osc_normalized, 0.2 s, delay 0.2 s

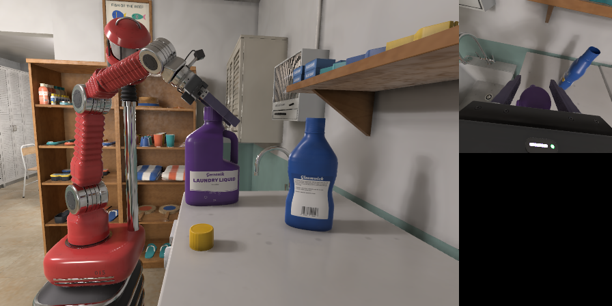R 326 558 1348, -5 77 -64, 100 6 0, 78. Camera 1076 467 1360, -98 11 -14, 11 99 3

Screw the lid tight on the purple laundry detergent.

[-0.062, 0.014, -0.024, -0.023, 0.001, 0.235, -0.22]
